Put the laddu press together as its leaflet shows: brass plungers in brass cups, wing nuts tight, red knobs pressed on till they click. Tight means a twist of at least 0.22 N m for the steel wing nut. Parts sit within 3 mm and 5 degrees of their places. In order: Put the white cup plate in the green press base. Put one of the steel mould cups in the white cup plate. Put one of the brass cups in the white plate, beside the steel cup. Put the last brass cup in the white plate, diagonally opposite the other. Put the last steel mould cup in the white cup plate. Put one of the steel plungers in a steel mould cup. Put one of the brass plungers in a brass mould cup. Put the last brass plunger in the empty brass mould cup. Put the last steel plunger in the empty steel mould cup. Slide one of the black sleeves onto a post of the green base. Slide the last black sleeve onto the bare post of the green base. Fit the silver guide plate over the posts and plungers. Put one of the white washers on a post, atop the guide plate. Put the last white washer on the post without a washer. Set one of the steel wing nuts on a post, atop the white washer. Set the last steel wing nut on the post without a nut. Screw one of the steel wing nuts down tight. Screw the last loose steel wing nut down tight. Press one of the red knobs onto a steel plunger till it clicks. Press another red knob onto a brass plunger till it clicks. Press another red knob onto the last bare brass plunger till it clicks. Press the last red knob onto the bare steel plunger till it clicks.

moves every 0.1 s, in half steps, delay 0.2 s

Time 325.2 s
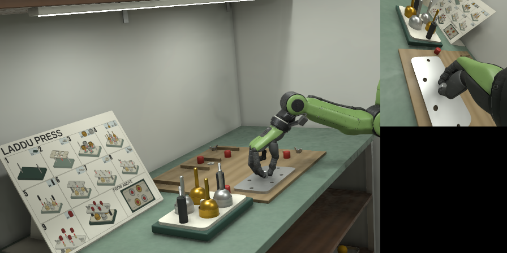C512 R542624634500600500401500487007t515535624i524555625m506558625r490540561e635597650

R499428503500502500500t502517494i498491496
R496416505r500501498
R493410508500504500500r500501498
R487410514500506500500t501517494i498491497
R483410522500510500500
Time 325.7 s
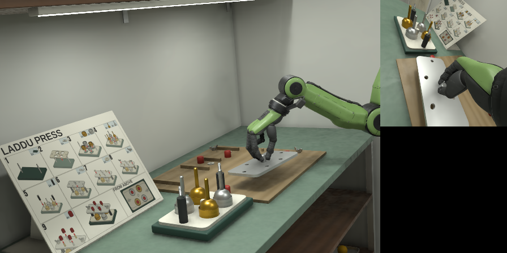C512 R542609635500600500401500488006t516535624i524555625m506558625r490541557e629594650

R475416533500514500500
R465424543500520500500
R458436555500524500500
R452450560500526500500
R447462568502526499500t500516494m500491495r499501500
